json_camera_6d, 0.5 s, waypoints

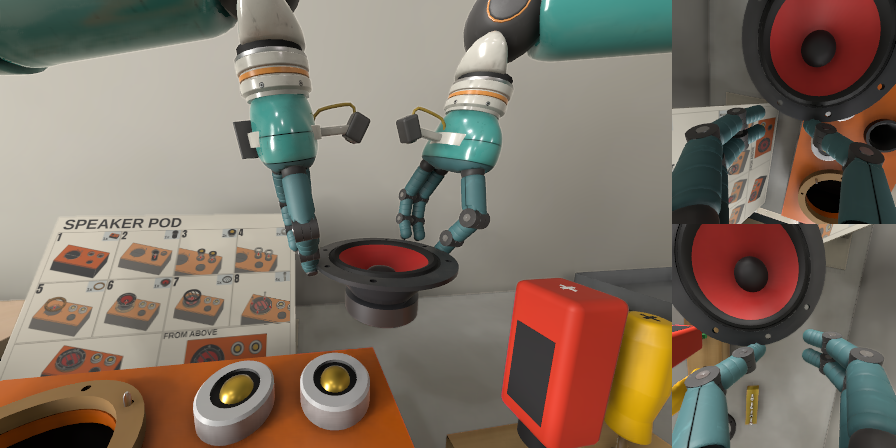R 119 17 291, -22 93 28, -29 -34 90, 39, tips 0 -28 145, 12 28 146, -12 28 146. L -34 26 251, 11 92 37, 24 33 -91, 40, tips 0 29 145, 12 -28 147, -12 -28 147. Base. Camera 293, 0 -99 -15
{"right": {"position": [0.119, 0.017, 0.291], "rotation": [-0.933, -0.116, -0.340, -0.285, -0.336, 0.898], "gripper": 0.039, "thumb": [0.000, -0.028, 0.145], "index": [0.012, 0.028, 0.146], "middle": [-0.012, 0.028, 0.146]}, "left": {"position": [-0.034, 0.026, 0.251], "rotation": [0.963, -0.193, 0.186, 0.243, 0.334, -0.911], "gripper": 0.040, "thumb": [0.000, 0.029, 0.145], "index": [0.012, -0.028, 0.147], "middle": [-0.012, -0.028, 0.147]}, "base": [0.000, 0.000, 0.000]}

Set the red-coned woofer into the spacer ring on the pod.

{"right": {"position": [0.025, 0.019, 0.254], "rotation": [-0.862, -0.123, -0.491, -0.431, -0.332, 0.839], "gripper": 0.038, "thumb": [0.000, -0.027, 0.145], "index": [0.012, 0.028, 0.146], "middle": [-0.012, 0.028, 0.146]}, "left": {"position": [-0.095, 0.028, 0.197], "rotation": [0.895, -0.250, 0.370, 0.436, 0.318, -0.842], "gripper": 0.038, "thumb": [0.000, 0.028, 0.145], "index": [0.012, -0.028, 0.147], "middle": [-0.012, -0.028, 0.147]}, "base": [0.000, 0.000, 0.000]}
